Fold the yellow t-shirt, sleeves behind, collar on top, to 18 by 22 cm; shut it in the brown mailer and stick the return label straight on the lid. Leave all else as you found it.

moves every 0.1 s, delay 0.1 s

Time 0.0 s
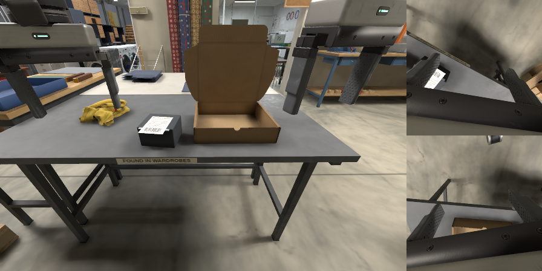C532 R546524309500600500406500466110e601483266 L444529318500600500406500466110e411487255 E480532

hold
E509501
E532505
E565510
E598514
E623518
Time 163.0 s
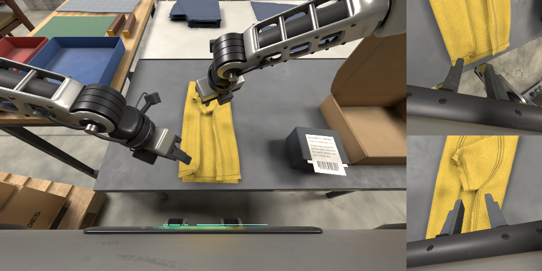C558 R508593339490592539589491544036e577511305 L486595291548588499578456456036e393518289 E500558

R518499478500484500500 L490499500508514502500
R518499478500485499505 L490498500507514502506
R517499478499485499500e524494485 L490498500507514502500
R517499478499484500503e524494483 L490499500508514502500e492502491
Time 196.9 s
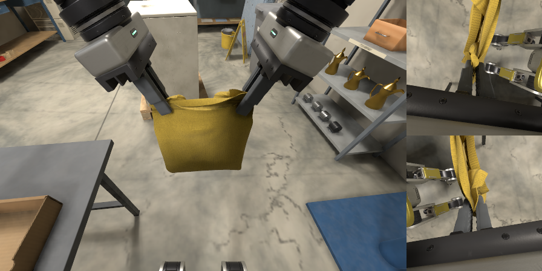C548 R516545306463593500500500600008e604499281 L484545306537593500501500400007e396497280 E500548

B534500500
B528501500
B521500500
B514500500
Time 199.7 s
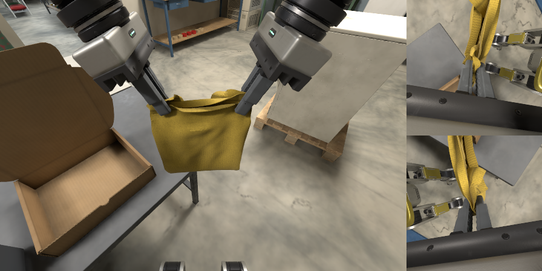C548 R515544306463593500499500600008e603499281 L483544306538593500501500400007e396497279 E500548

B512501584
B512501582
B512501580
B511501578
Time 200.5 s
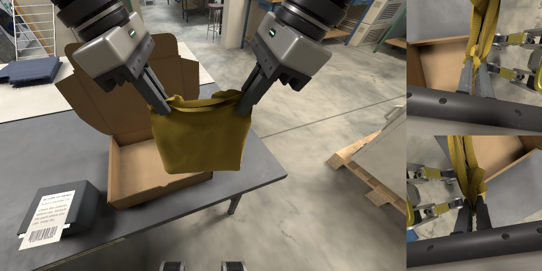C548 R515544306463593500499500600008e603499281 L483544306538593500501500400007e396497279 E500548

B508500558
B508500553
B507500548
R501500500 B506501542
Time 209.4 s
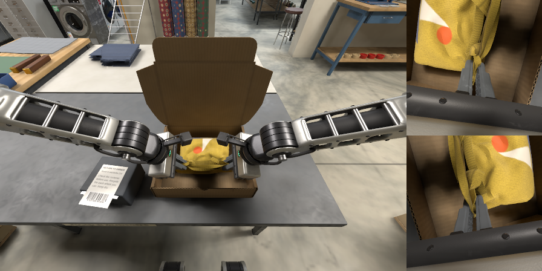C548 R516610316462589525501473596007e602530291 L485610316538589525499527404007e400527293 E500548

R500502498499500500500 L499502498
hold
hold
L500500500
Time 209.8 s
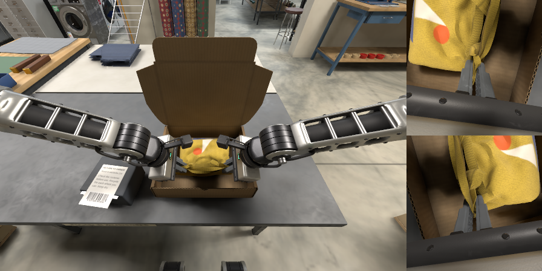C548 R516611315462589524501474597007e602531291 L484611315537590524499526403007e401528293 E500548

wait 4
R500498497 L500498497
R500496495 L500497494
R500496494 L500496493
R500496493 L500496494
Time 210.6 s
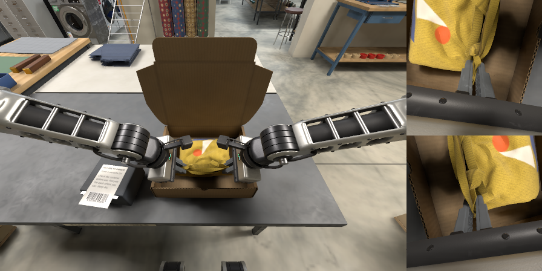C548 R516610313462589524501474597007e602531291 L484610313537590524499526403007e400528293 E500548

R500496493 L500496494
R500496493 L500496493
R500498492499500500500 L500498492499500500500
R500501492 L500500491498500500500
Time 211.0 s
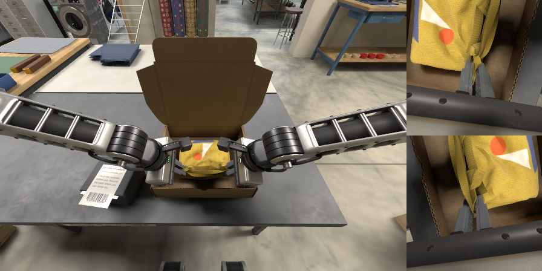C548 R516608310462589524501474597007e603531290 L484608311537590524499526403007e399527292 E500548

R500502491498500500500 L500502491
R500502491 L500502492498500500500
R500502492498500500500 L500502492498500500500
R500502492 L500502492498500500500
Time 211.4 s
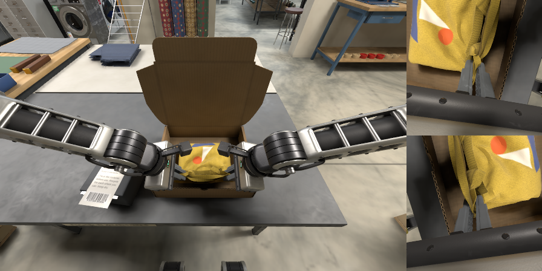C548 R516609307462590523501476597007e603532290 L484609307537590522499524403007e399528292 E500548

L500502495
R500500498499500500500
hold
hold
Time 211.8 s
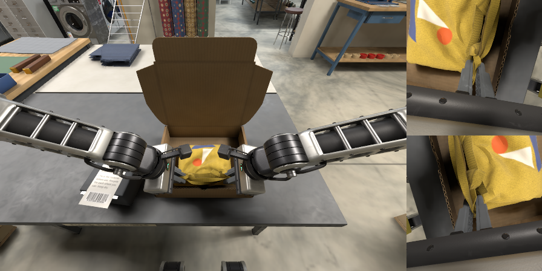C548 R516609305462590521501478597007e604532289 L484610305537590521499523403007e399529292 E500548

R500500505502500500500e498496502 L500499504501500500500
R500500509503500500500e498496502 L500499508503500500500
R500499510503500499500e500500501 L500499511504499500500
R500499510504499499500e499501501 L500500511504499500500e501500502
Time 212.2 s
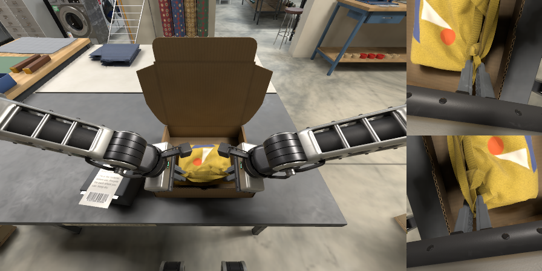C548 R516609307462590524501475597007e603531290 L484609308537590523499526403007e399529292 E500548

R500500510504500500500 L500500511504500500500e501499502
R500499511504500500500 L500499510504500500500e500498501
R500501511504500500500 L500500510504500500500
R500501511505500500500 L500501511504500500500
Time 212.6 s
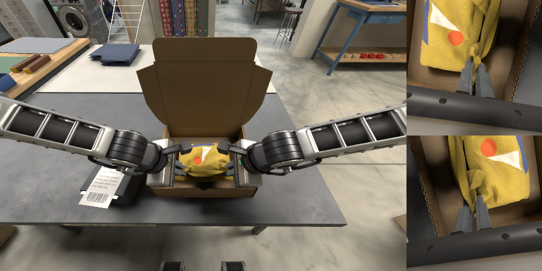C548 R516609312463588529501469595007e603532290 L484609312537588529499531405007e399529292 E500548

R500501511505500500500 L500502511504500500500
R501501511505500500500 L500502511505500500500
R500502511505500500500 L500502511505500500500
R500502510504500500500 L500501511505500500500
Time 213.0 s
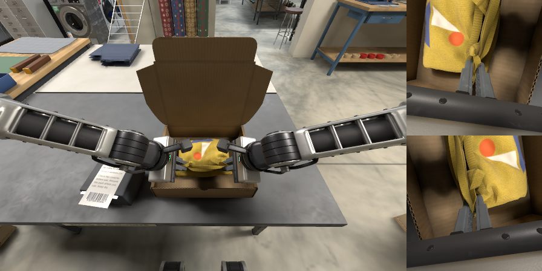C548 R516610317463586535501462593007e603533290 L485610317538586535499538407007e399530292 E500548

R500501506503500500500 L500501507
hold
hold
hold
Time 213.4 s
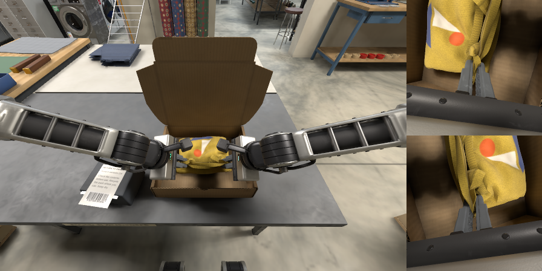C548 R516610319463584538501459591007e602534290 L485610319538585537499541409007e399531292 E500548

R500501503 L500501503501500500500
R500501505501500500500 L500501507
R500501506502500500500 L500501509502500500500
R501501506 L500500509
R500501506502500500500 L500501509502499500500
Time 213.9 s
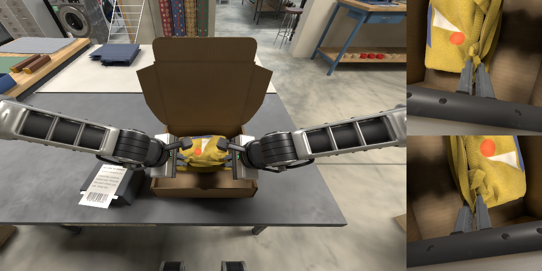C548 R516610320463584539501458591007e602535290 L484610321538584539499542409007e400532292 E500548

R500500505 L500501508
R500500500500500500500 L500500501500500500500
R500498495498500500500 L500498494498500500500
R500497492497500500500 L499498490497500500500e500494500
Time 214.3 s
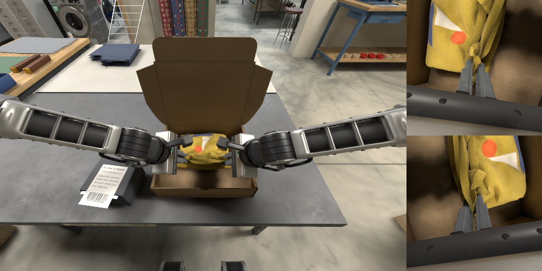C548 R516610322462583540501457590007e602535290 L485610324538584540499543410007e400532293 E500548

R500498491496500500500 L500498490496500500500
R500502492496500500500e498494502 L500502490496500500500
R500506493495500500500e496496503 L500505490496500500500
R500507493495500500500e497499502 L500507490495500500500
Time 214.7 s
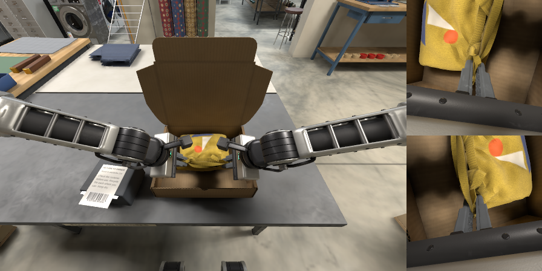C548 R516610318462585536501462592007e602534290 L484610320538586535500538408007e400530293 E500548

R501507493496500500500e500502500 L500507491495500500500
R500504496497500500500e501501500 L500504495
hold
L499501499499500500500
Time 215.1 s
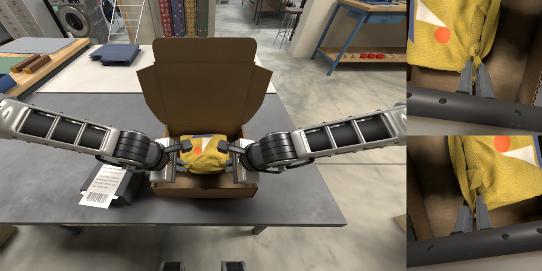C548 R516613316462587531501467594007e602534291 L485612316538587531500533406007e400531293 E500548

hold
L500501500
hold
hold
R500500498499500500503 L500500498498500500510
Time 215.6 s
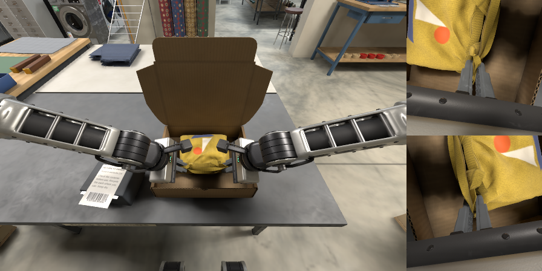C548 R516612316462587530501467595007e602533291 L484612316538587530500533406007e400531293 E500548

R500499496497500500514 L500500496497500500514
R501499496497500500500 L500499496497500501500
R500499496497500500510 L500498497497500500511
R500499496497500500500 L500499497497500500500
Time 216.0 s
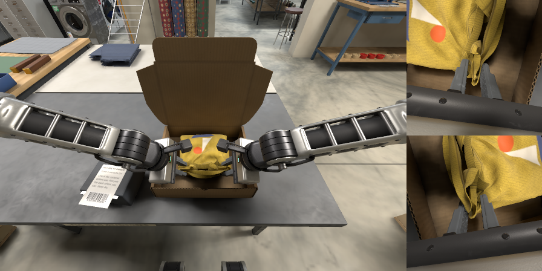C548 R516612315462588528501470595021e602533291 L484612315538588528499530405021e400530293 E500548

R499498496497500500503 L500499496497500500500
R500496494497500500500 L500497494497500500500
R500494492496500500500 L500494492496500500504
R500494491496500500500 L500493491496500500500
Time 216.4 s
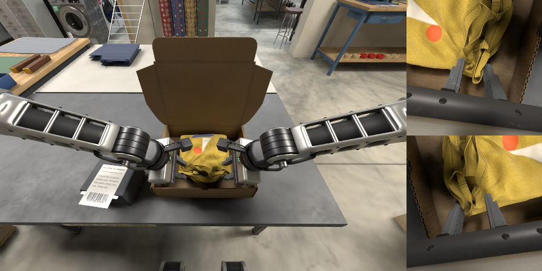C548 R516611313462590524501475597034e602531291 L484611313538590523499526403032e400528293 E500548

R500493491497500500500 L500493491496500500500
R500490492497500500500 L500490491497500500500
R500487492497500500500 L500487492498500500500
R500486493497500500500 L500486493498500500500
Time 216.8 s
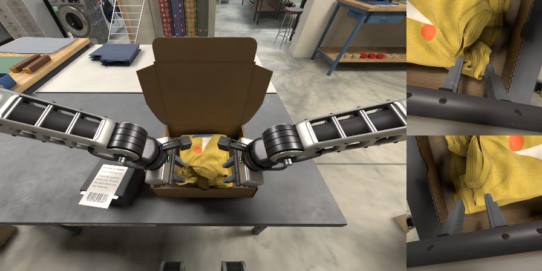C548 R516608309462591519501480598034e603529290 L484608309538591519500520402036e399526292 E500548

R500484494e502487498 L499485494498500500500e498486497
R504481498499500501500 L496481498498500499500
R508478502499499502500 L492477502499501498500
R510476504 L491476504500501498500
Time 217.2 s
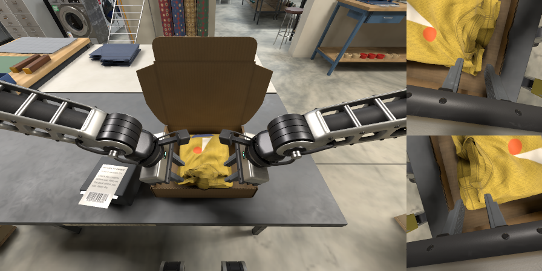C548 R517601307462591517501482598034e604524289 L484601307538591516500518402036e398520290 E500548

R510476505500500502500 L490476505500500498500
R510477505500500502500 L490476505500500498500
R509478504500499502500 L491478505500501498500
R505486502 L495487503
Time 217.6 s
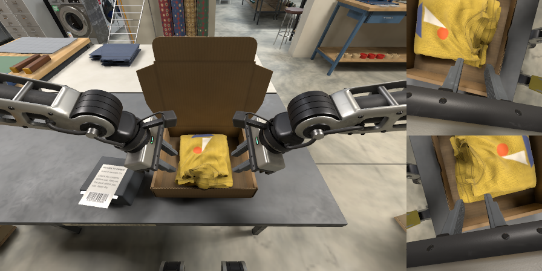C548 R521590309459590516501483598034e610519282 L479590309541590516500518402036e391515283 E500548

R502496501500500501500 L498496501
hold
L500500500
R501498501500500500503 L499498501
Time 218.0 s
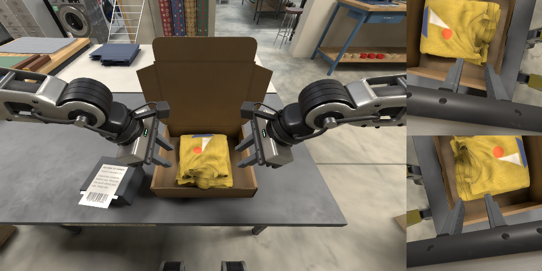C548 R523587309457589516501483598034e613518279 L478587309542589515499517402036e389514281 E500548

R507488505499500501500e505493492 L493488505499500499500
R514477509498500502503 L486477510498500498504
R517471511498500502500 L483471512498500497500
R518471512497500502500 L483471512497500498500
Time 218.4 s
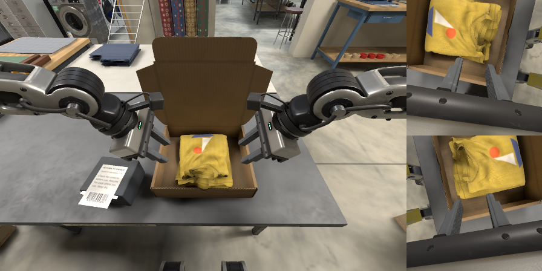C548 R526582311456589515501484599040e615517276 L475582312544589514499516401040e387514277 E500548

R518471512497500502500 L482472512497500498500e491495485
R517471511498499502504 L483472512497500498505
R517471511498499502500 L483471511498500498500
R517473512497500502500 L483472512498500498500
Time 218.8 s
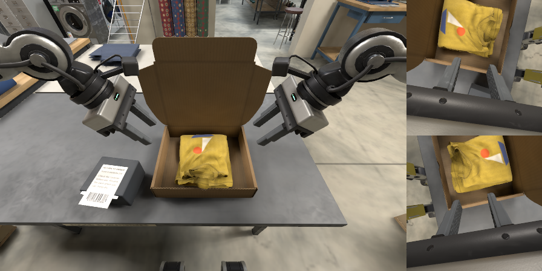C548 R533569316453588512501487599044e619515269 L467569317547588511500512401045e382512271 E500548

R517476515497500502500 L483476516498500498500
R517479519498500503500 L483480519497501498500
R517481521498500503500 L484481521497501498500
R517482520497500502500 L484482520497500498500
